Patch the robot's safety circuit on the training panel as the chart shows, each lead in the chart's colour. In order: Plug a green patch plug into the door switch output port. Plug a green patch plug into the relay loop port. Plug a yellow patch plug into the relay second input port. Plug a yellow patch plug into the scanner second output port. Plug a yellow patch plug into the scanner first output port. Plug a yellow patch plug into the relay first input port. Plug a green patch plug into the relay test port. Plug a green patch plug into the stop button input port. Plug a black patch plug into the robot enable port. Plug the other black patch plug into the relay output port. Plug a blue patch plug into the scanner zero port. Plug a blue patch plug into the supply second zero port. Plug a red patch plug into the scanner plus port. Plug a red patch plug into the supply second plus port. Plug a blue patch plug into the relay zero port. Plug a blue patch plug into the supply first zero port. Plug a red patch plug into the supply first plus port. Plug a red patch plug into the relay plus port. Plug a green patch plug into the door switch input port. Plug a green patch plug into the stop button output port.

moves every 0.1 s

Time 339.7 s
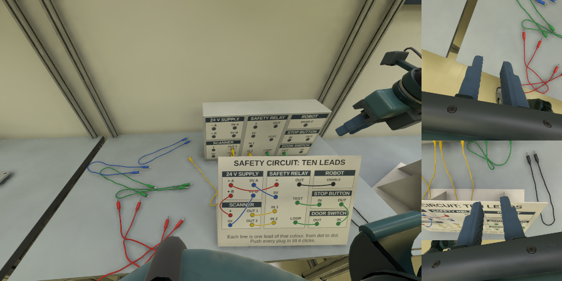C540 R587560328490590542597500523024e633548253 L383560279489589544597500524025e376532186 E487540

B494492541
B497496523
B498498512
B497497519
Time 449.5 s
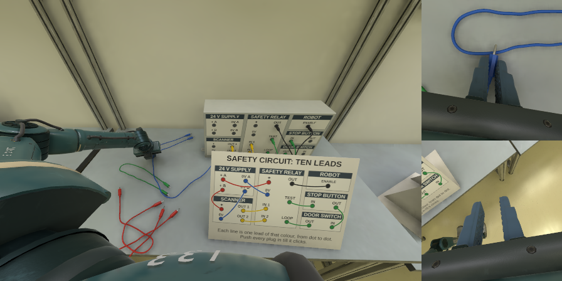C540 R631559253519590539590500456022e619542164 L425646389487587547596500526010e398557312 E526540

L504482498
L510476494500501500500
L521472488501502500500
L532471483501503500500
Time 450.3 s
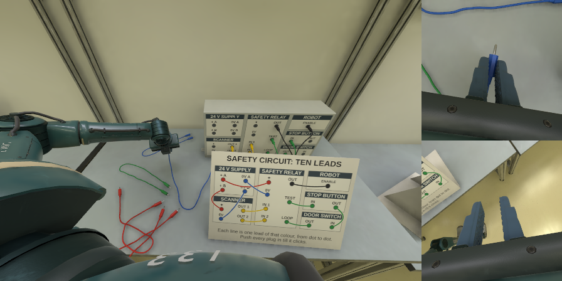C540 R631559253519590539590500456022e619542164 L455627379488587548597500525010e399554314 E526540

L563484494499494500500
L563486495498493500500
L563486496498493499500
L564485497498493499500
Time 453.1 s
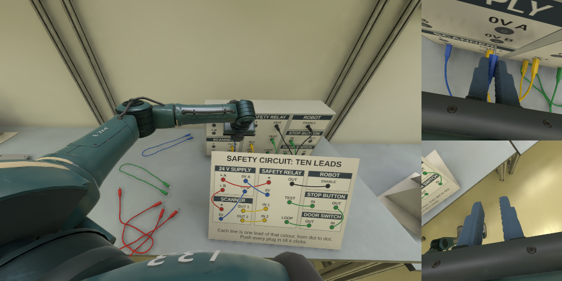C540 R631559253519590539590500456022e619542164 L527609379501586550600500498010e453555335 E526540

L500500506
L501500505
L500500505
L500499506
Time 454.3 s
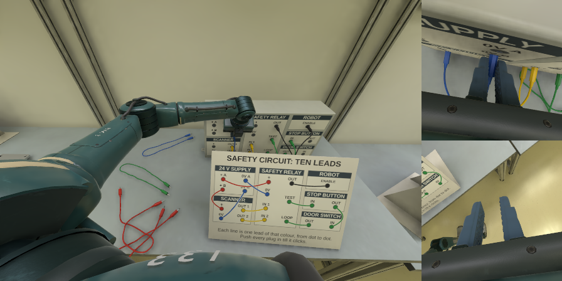C540 R631559253519590539590500456022e620542165 L527609384500588548600501498010e456555336 E526540

hold
hold
L500499506
L500499502503500499512
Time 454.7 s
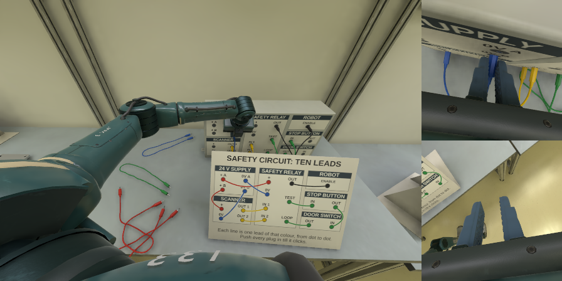C540 R631559253519590539590500456022e619542164 L527609384500587549600501498011e456555335 E526540

L500499501
hold
hold
hold
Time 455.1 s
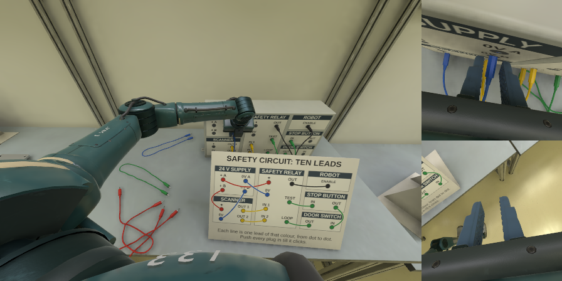C540 R631559253519590539590500456022e619542164 L527609384501587550600500498022e455555335 E526540

hold
L500496498
L499490495e499492502
L498481491500501500500
L494474487499503500500
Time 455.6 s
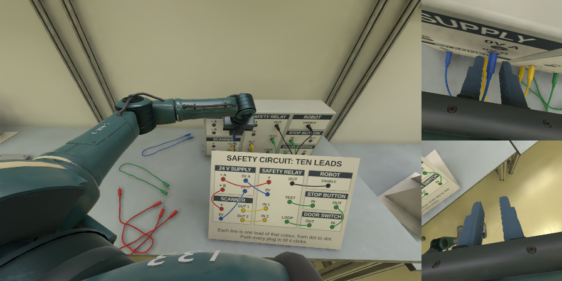C540 R630559253519590539590500456022e619542164 L527604382501586550600500498022e454552335 E526540

L484470483496507500500
L472470482493512501500
L459475481491517502500
L448480480491521502500
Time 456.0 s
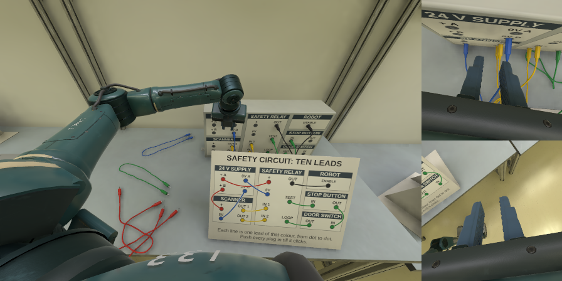C540 R630559253519590539590500456022e619542164 L516592374508590542598500481022e438547334 E526540

L442488480494521502500
L440495481499520501500e432495472
L439503482504518498500e427496460
L439508483507517496500
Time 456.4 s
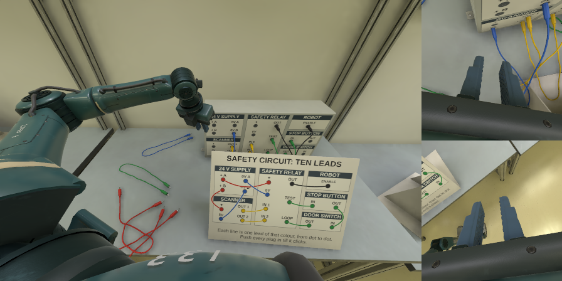C540 R631559253519590539590500456022e619542164 L490589366520591537588500453022e409545322 E526540

L439510482507516495500
L440509482507516495500
L444512479507515495500
L449516476506514495500
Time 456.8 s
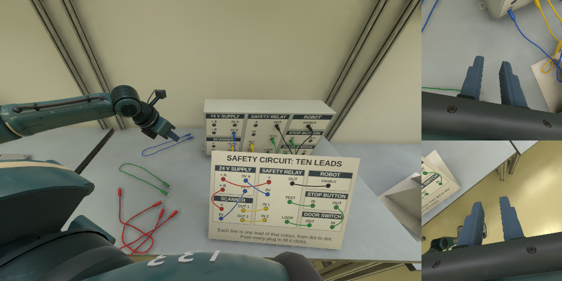C540 R631559253519590539590500456022e620542164 L465593358536584540575500434022e384542294 E526540

L459524470504513496500
L469532464502512497500
L478539458501511499500
L484542455500509500500e495490471
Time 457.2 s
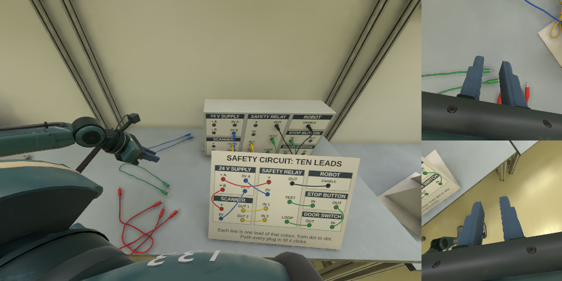C540 R631559253519590539590500456022e620542164 L451605343546581537562500422022e377535272 E526540

L487545455499509501500
L489544459499508501500
L491541468500506501500
L494534479500504500500
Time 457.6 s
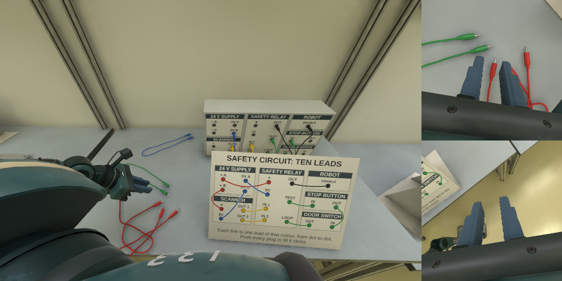C540 R631559253519590539590500456022e619542164 L446624325549581531553500415022e376532268 E526540

L497525489
L499515496
L500507500
hold
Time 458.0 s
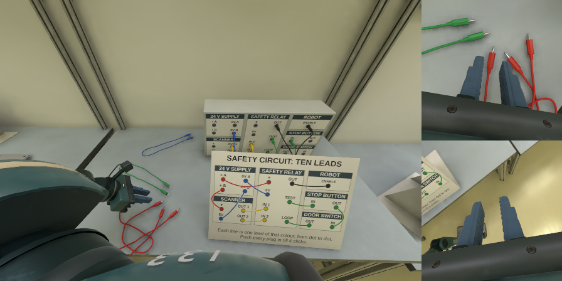C540 R631559253519590539590500456022e619542164 L445631322550581530551500414022e377534271 E526540

hold
hold
hold
L502506501
L504513502
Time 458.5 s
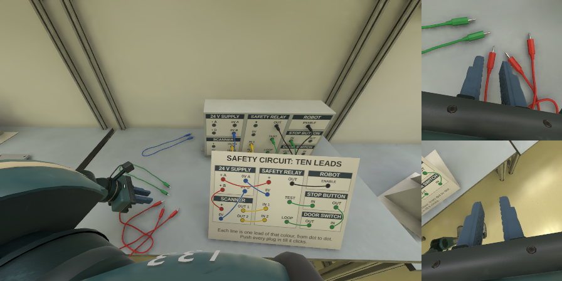C540 R631559253519590539590500456022e619542164 L446633323550581530551500414022e377535272 E526540

L507521503500501501500
L508526503
L507525503
L505520502
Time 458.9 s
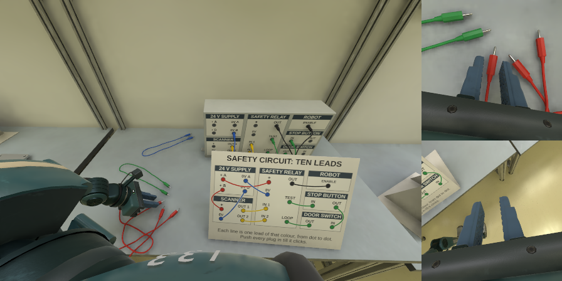C540 R631559253519590539590500456022e619542164 L449644324550582529551500414022e378543279 E526540

L503513501
L502509501
hold
hold
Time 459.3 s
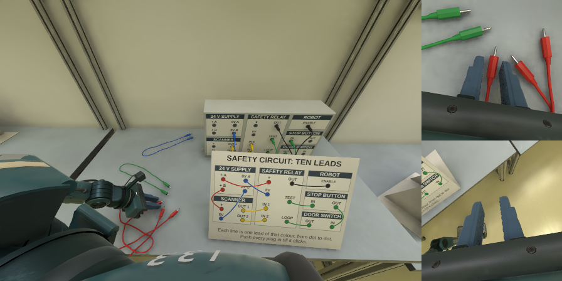C540 R631559253519590539590500456022e620542164 L450646324550581530551500414022e379547281 E526540

L500502500500500500478
hold
hold
hold
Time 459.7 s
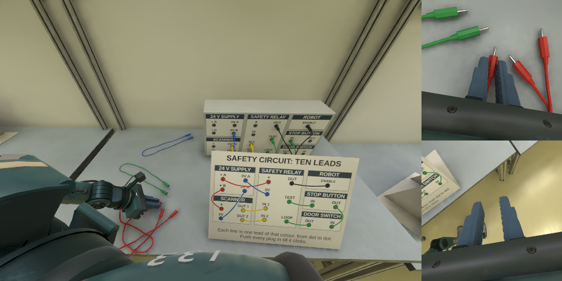C540 R630559253519590539590500456022e619542164 L450646324550581529551500414011e378547282 E526540

hold
hold
hold
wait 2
L498497502e500495503
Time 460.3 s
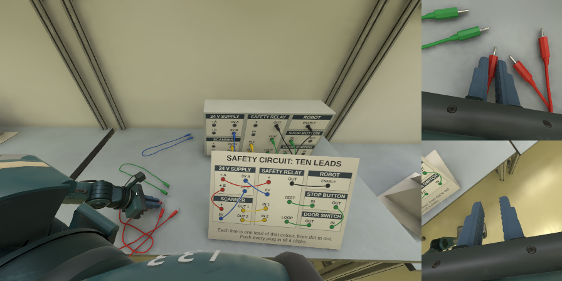C540 R631559253519590539590500456022e619542164 L450646324550581529551500414011e379547281 E526540

L499492502
L506483502499499499500
L512475504498498498500
L524472509496497497500
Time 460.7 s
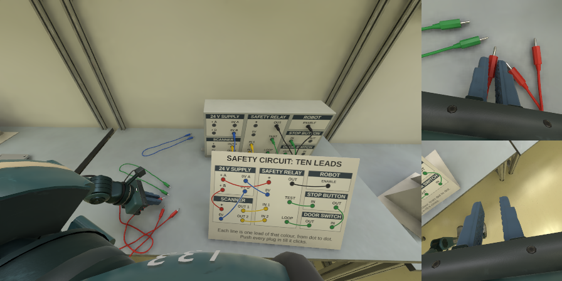C540 R631559253519590539590500456022e619542164 L452640325551581529552498415011e378543281 E526540

L536472515495496495500
L547475521493494493500
L552478527492491492500
L547481535492486492500
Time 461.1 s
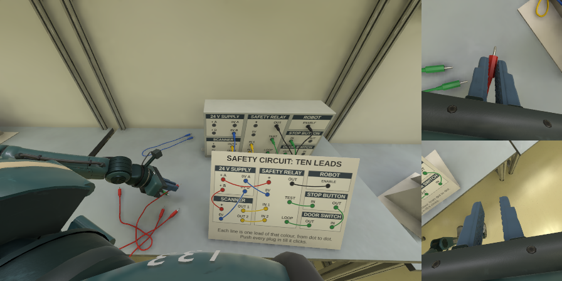C540 R631559253519590539590500456022e619542164 L470629334555579526559485421011e383545293 E526540

L538482542493481492500
L527485551493475492500
L520487557493471491500
L520488556494470489500
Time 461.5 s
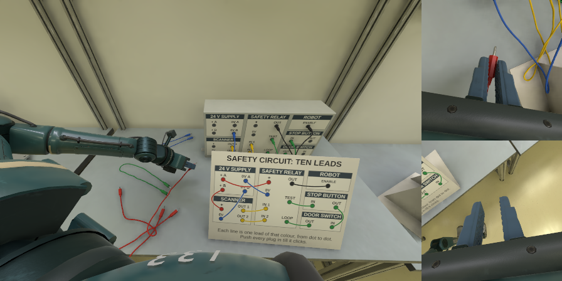C540 R631559253519590539590500456022e619542164 L484623355554576537579469448011e393547307 E526540

L525488550495470488500
L533490540496471487500e531512528
L538494531497473486500
L534502522499479488500
